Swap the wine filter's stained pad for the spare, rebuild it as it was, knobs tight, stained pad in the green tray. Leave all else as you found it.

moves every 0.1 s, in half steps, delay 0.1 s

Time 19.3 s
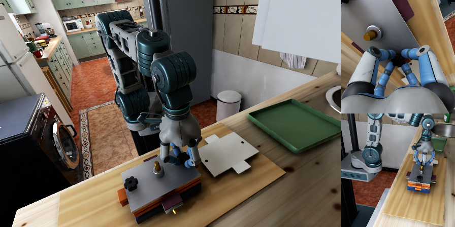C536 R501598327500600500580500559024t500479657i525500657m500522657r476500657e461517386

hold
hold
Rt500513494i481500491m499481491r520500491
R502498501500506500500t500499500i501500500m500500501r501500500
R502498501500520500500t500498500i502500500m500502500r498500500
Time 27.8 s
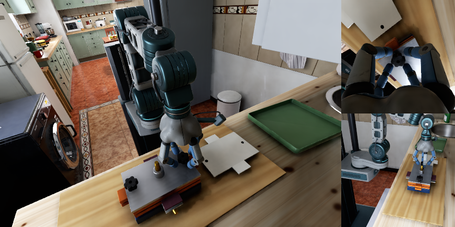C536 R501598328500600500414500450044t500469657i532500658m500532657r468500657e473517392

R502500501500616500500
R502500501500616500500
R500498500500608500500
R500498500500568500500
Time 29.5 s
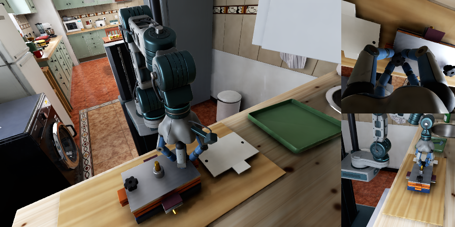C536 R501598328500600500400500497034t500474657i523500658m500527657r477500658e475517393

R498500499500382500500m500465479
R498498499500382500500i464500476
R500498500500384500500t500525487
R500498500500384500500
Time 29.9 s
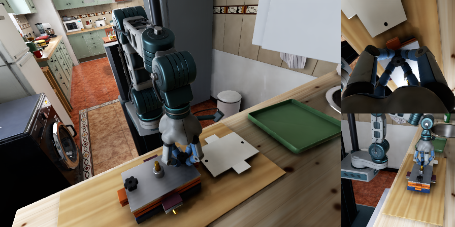C536 R501598328500600500438500422030t500476657i522500657m500525657r478500657e471517391

R500498500500382500500
R500498500500382500500
R500498500500382500500
R500498500500382500500
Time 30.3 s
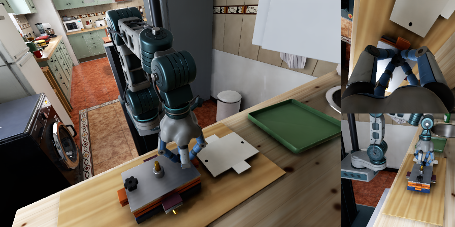C536 R501598328500600500520500402030t500476657i522500657m500525657r478500657e467517390

R500498500500382500500
R500498500500382500500
R500498500500382500500
R500498500500382500500
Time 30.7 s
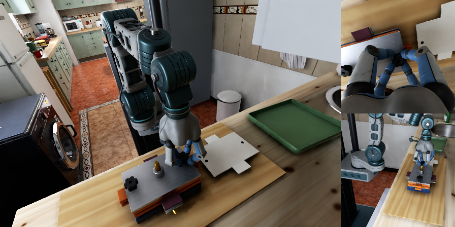C536 R501598328500600500588500452030t500476657i522500657m500525657r478500657e464517388

R500498500500382500500
R500498500498384499500
R500498500498384499500
R500498500498382499500
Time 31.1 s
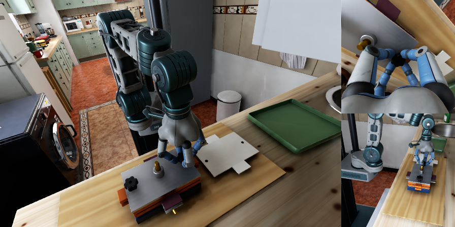C536 R501598328500600501593500536030t500476657i522500657m500525657r478500657e462517386

R500498500500382500500
R500498500500390500500i464499476m501466479r533499478
R500498500500430500500i464499476m501466479r533499478
Ri464499476m501466479r533499478
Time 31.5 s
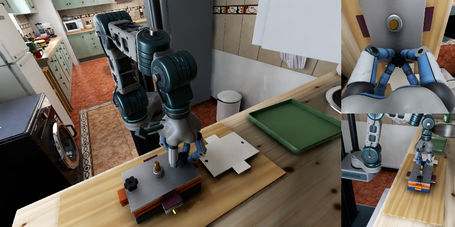C536 R501598327500600500534500594030t500476657i522500657m500525657r478500657e460518385

Rt500523489i467499479m501469482r530499481
R500500500498500499500t500518492i474498485m501476488r523498487
Ri474498485m501476488r523498487
Ri473498485m501475488r523498487
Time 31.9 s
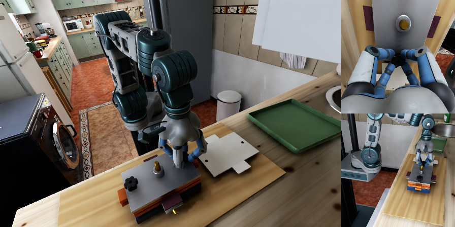C536 R501598328500600500523500597030t500476657i522500657m500525657r478500657e460518385

Rt500514494i479499489m501481491r518499490
R500498500t500505498i493499497m500493497r506499497
R500498500500506500500t500499500i501500500m500501500r499500500
R500498500500520500500t500497500i503500500m500503500r497500500
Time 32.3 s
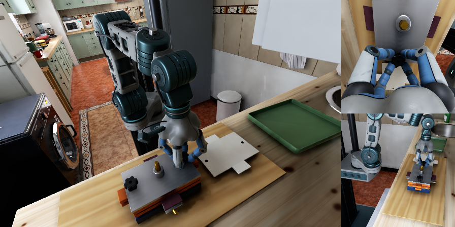C536 R501598328500600500523500597032t500475657i523500658m500526657r477500657e460518385

R500500500500540500500t500495500i505500500m500505500r495500500
R500500500500574500500t500494500i509500499m500506500r492500500
R500500500500602500500t500496500m500504500r492500500e503500500
R500500500500614500500i504500500m500501500r496500500
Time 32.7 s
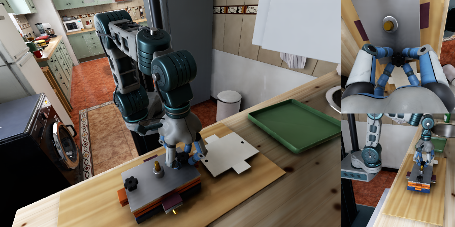C536 R501598327500600500560500580043t500469657i529500657m500531657r471500657e461517385

R500500500500618500500
R502500501501618498500
R502500501501618498500
R498498499500618500500
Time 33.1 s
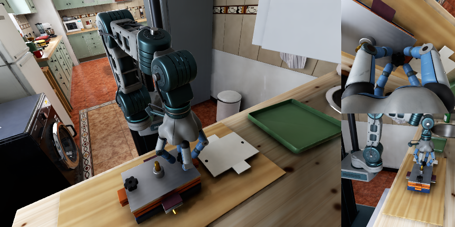C536 R501598328500600500600500505045t500468657i532500658m500532657r468500657e462517386

R500500500500618500500
R500500500500618500500
R500500500500618500500
R499500502502618501500
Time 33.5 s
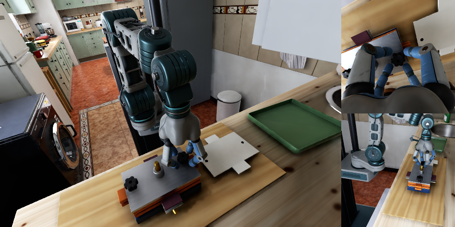C536 R501598327500600499568500426044t500468657i532500658m500532657r468500657e465517388

R500500500500618500500
R500500500500618500500e511500506
R500500500500618500500
R498500499500616500500
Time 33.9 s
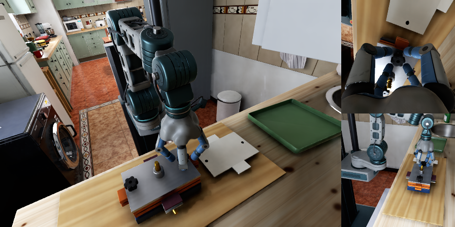C536 R501598328500600500487500401044t500468657i532500658m500532657r468500657e468517390

R500500500500616500500
R500500500500618500500
R500500500500618500500
R500500500500618500500
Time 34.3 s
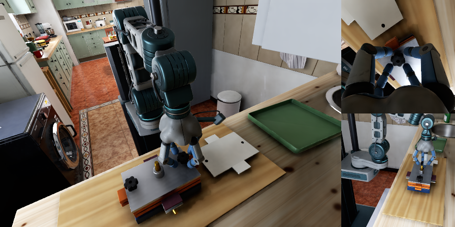C536 R501598327500600500416500446044t500468657i532500658m500532657r468500657e472517391

R502498501499618502500
R500498500499618502500
R500500500500610500500e515500507
R500500500500568500500
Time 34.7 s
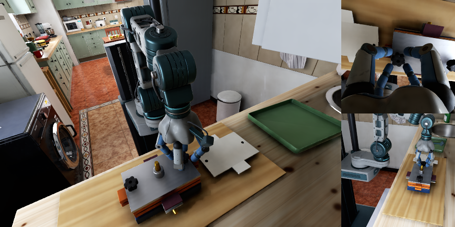C536 R501597328500600500405500530044t500468657i532500658m500532657r468500657e478517394

R500500500500524500500
hold
hold
Rt500505500i495500500m500496500r505500500
R499500502500498500500
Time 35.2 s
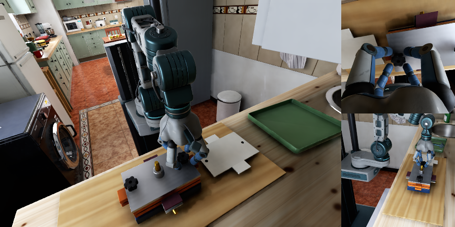C536 R501598328500600500413500549044t500468657i532500658m500532657r468500657e478517394

Ri495500500
R500500500500496500500t500505500i495500500m500496500r505500500
R498500499500478500500t500505500i495500500m500496500r505500500
R500500500500454500500t500505500i499500499
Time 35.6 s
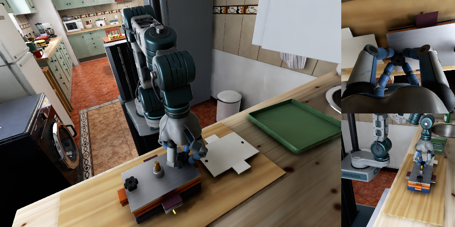C536 R501598328500600500412500547035t500474657i527500658m500528657r473500657e478517394

R500500500500422500500t500499500m500496501r500500499
R500502500500398500500t500505498i491500497m500494498r507500497
R498502499500388500500t500514493i476500489m500480490r521500490
R500500500500384500500t500522488i465500480m500470481r534500481
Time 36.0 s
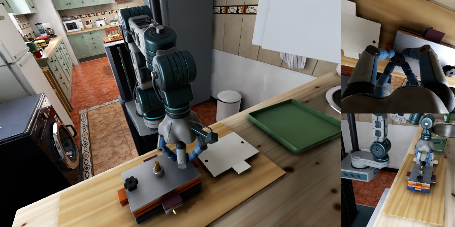C536 R501598328500600500400500496030t500476658i527500658m500524658r474500658e476517393

R500500500500384500500t500523487i462500477m500467479r537500477
R500498500500384500500
R500498500501386498500i463500477
R498498499501386498500
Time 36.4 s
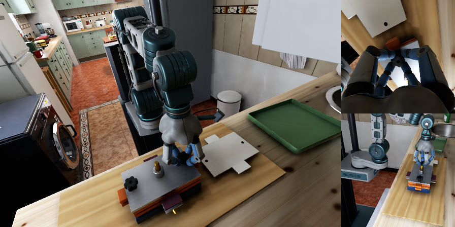C536 R501598328500600500437499422025t500479656i525500657m500522656r475500657e471517391

R498498499500384500500
R500498500500384500500e477500487
R500498500500386500500
R500498500500386500500
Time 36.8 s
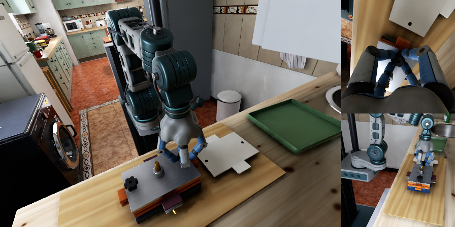C536 R501598328500600500518500402025t500479656i524500657m500522656r475500657e467517389

R500498500500386500500
R500498500500384500500
R500498500500384500500
R500498500500386500500
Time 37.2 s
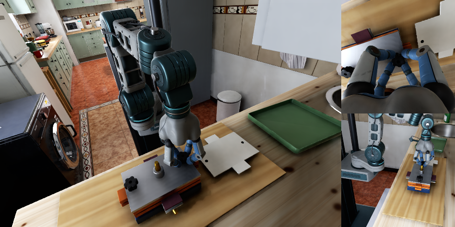C536 R501598328500600500586500448025t500479656i525500657m500522656r475500657e464517388

R500498500500386500500
R500498500500384500500
R500498500499384502500
R500498500499386502500t500521489i462500476m500469480r537500477
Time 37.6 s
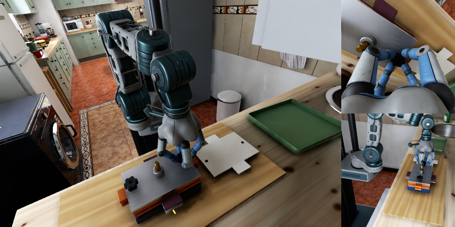C536 R501598328500600500595499531025t500479656i525500657m500522656r475500657e461517386

R500496500500386500500
R500492500500392500500
R500492500500432500500
R500496500500476500500
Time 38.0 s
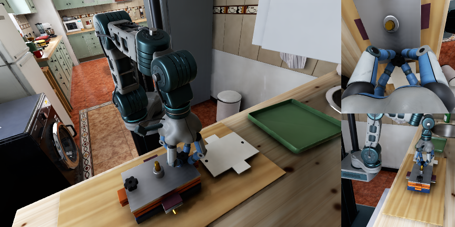C536 R501597327500600500541500591024t500479656i524500657m500522656r475500657e460518385

hold
hold
R499488502500506500500
R503476505500516500500
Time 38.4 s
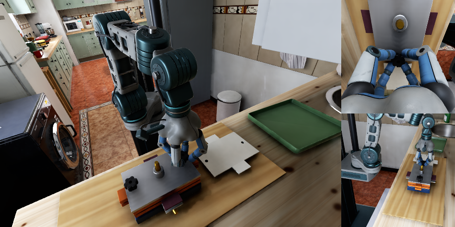C536 R501597327500600500531500595024t500479656i524500657m500522656r475500657e460518385

R521474525500546500500
R541482551500576500500t500518490i462501475r537501476
R559490574500598500500t500514492i463501475r536501476
R568496587500610500500t500511494i464502476m500461477r535502477
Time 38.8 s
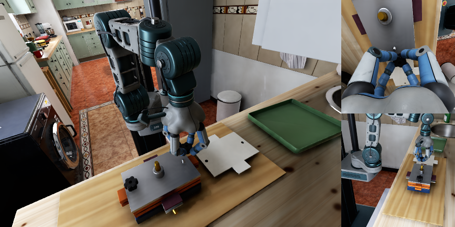C536 R505592333500600500560500580024t500486653i522500657m500529658r478500656e460517389

R573498591502614501500t500507497i468502479r531502480e511498524
R575500592503614500500i469503479m500458475r530503480
R572500592501614498500t500506497i469504479r530504480
R573500594501614498500i469505479r530505480
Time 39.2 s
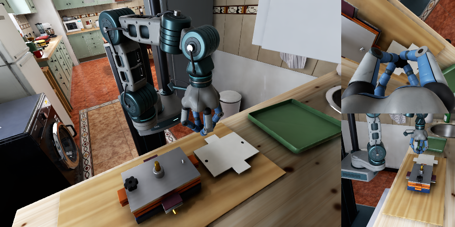C536 R520592352500600499599500510024t500489652i519500655m500532659r481500655e463516395

R575500592503614500500t500505497i469505479m500457474r530505480
R571502590503614500500t500505498i469506479r530506480
R563516580501614498500i469507479r530507480
R550536565501614498500t500504498i469507479m500457473r530507480
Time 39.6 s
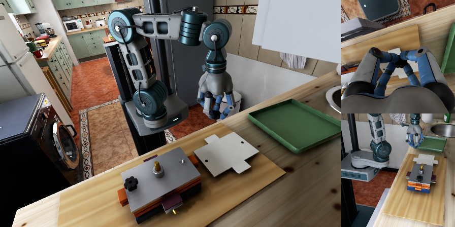C536 R535592372500600499574500432024t500488652i519500655m500531659r481500655e469517399

R529566537501612498500t500504498i469507479r530507480
R513586516501602498500t500503499i469508479m500456473r530508480
R502584504501570498500i469508479r530508480
R500568500501536498500t500502499i469509479m500456472r530509480
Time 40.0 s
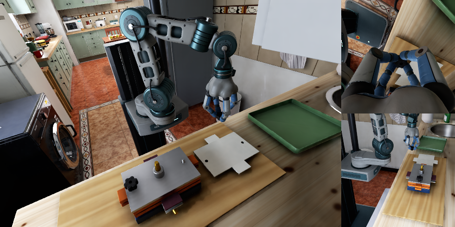C536 R542604381499600500502500400024t500488652i519500655m500531659r481500655e477517402

R498548499t500502500i469509479r530509480
R498532499t500501500i469509479r530509480
R498516499498500499500i469510479r530510480
Rt500501500i469510479m500456471r530510480
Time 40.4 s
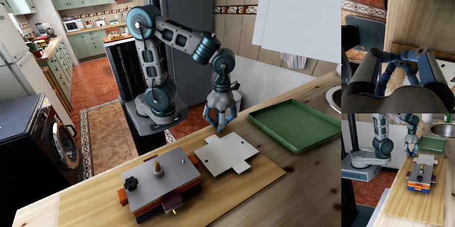C536 R542616382500600500486500401024t500488653i519500655m500531659r481500655e482517401

Rt500500501i469510479m500455471r530511480
Rt500499501i469511479r530511480
Ri475505485m500464481r524505486
R498502499502502501500t500500499i491503496m500487495r508503496
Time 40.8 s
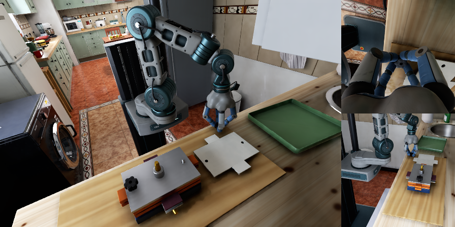C536 R542616382500600499486499401025t500487654i519500655m500531659r481500655e482517401

Rt500500499i501500500m500501500r499500500
R500500497t500498500i503500500m500503500r497500500
Rt500495500i505500500m500504500r495500500
R500498497t500479503i519500501m500513498r481500501
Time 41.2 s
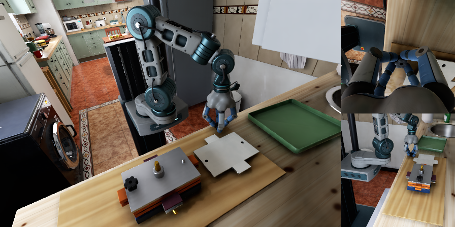C536 R542616382500600500485500401029t500486653i521500655m500535659r479500655e482517401

R500494500t500478504i521500502m500513498r479500502
R500484500t500482503i514500502m500506499r486500502
R500472500500502500500i505500501m500497499r495500501
R500448500500510500500m500494500
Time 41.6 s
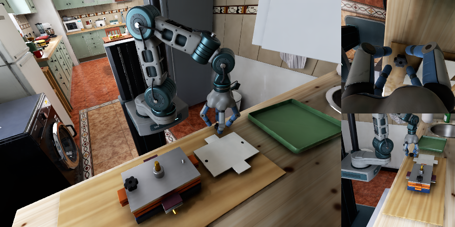C536 R542614381500600500485500401063t500465657i539500657m500546658r461500657e481517401

R500422500500522500500t500498500m500495500
R497396497500546500500
R488386490500570500500
R459404464502586501500e470506517
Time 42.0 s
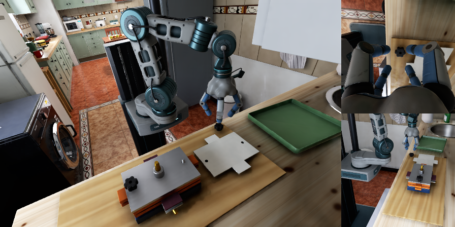C536 R542598381500600500467500406060t500461657i539500657m500540658r460500657e475517404

R430436437502592501500
R409468418502588501500
R402490415500582503500
R399498412500578503500
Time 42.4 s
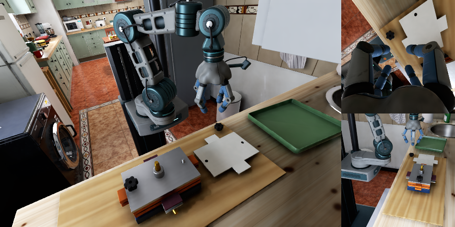C536 R529583369501600500417501444060t500461657i539500657m500540658r460500657e469519409

R399500409499576502500
R400500410499576502500
R399502412499576502500e499494479
R400502410499576502500e499492466
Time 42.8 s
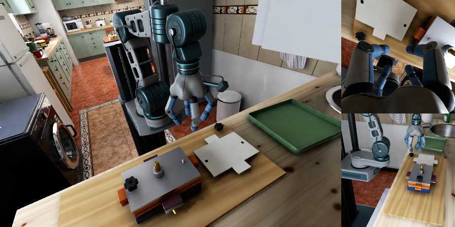C536 R508583350500600500400500497060t500461657i539500657m500540658r460500657e467519409

R399500409499576502500
R400500410499576502500
R400502410499578502500
R399504412499578502500
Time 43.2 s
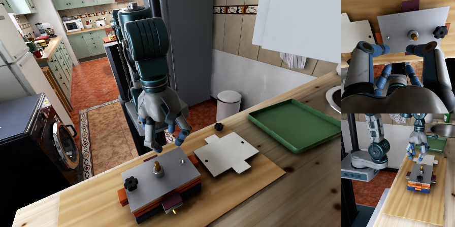C536 R488583331500600501414500551060t500461657i539500657m500540658r460500657e468517400

R404510416499576502500
R424526432497572500500
R448542453497564500500
R473542476499542502500
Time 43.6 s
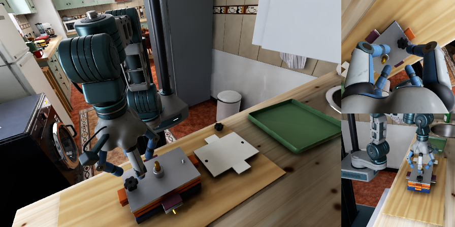C536 R468585314501600501454500589060t500461657i539500657m500540658r460500657e467517386

R492534491499522502500
R500518497
R500506500499502502500
hold
